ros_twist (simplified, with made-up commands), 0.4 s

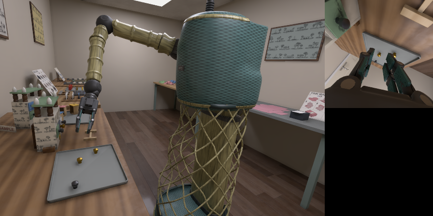R 699 8 99, 25 69 -68, -97 12 -23, 34. Base. Camera 719 800 394, -45 -86 -25, -89 45 6

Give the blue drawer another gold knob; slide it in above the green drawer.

twist: {linear: {x: -0.038, y: 0.082, z: 0.003}, angular: {x: -0.76, y: 0.06, z: 0.62}}
gripper: {position: 0.034}
cmd_vel: {linear: {x: 0.000, y: 0.000}, angular: {z: 0.000}}
